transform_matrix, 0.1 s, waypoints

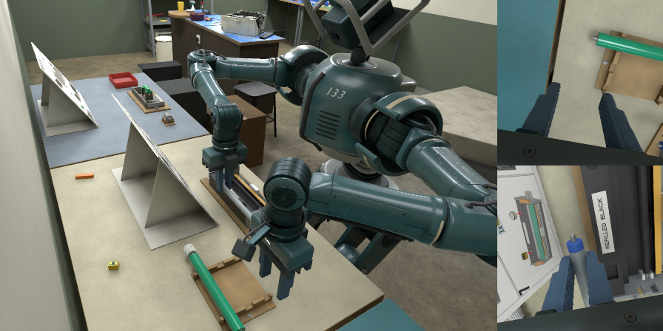R 365 -32 100, 1 -1 -100, -98 -18 -1, 15. L 400 358 167, 0 -1 -100, 18 -98 1, 44. Base. Camera 614 715 657, -33 -78 -53, -93 36 5
right matrix: 0.177 -0.984 0.009 0.365 -0.984 -0.178 -0.008 -0.032 0.010 -0.007 -1.000 0.100; gripper: 0.015
left matrix: 0.984 0.179 0.004 0.400 0.179 -0.984 -0.008 0.358 0.002 0.008 -1.000 0.167; gripper: 0.044
base: 0.000 0.000 0.000

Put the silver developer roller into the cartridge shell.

right matrix: 0.176 -0.984 -0.003 0.333 -0.984 -0.175 -0.013 -0.106 0.012 0.005 -1.000 0.103; gripper: 0.000
left matrix: 0.984 0.176 -0.001 0.400 0.176 -0.984 -0.014 0.358 -0.004 0.013 -1.000 0.168
